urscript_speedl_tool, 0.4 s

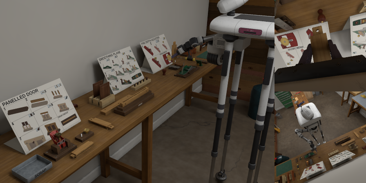R 314 746 2429, -62 65 44, -58 0 -82, 45. Base. Camera 931, 0 41 91, 100 0 0

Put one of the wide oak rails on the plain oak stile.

speedl(in_tool([0.000, 0.000, 0.000, 0.00, 0.00, 0.00]), a=5)
rq_move(175)
set_base([-0.024, 0.140, 0.004])
